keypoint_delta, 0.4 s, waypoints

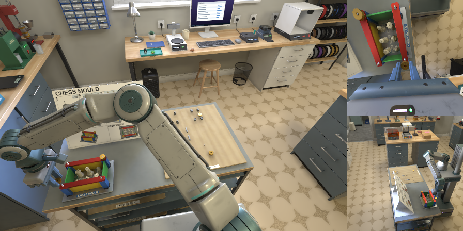R -429 612 274, 1 100 0, 13 0 -99, 22. Base. Camera 747, 0 71 71, 100 0 0

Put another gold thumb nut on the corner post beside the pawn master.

R499513500501499478496499522 B500500500
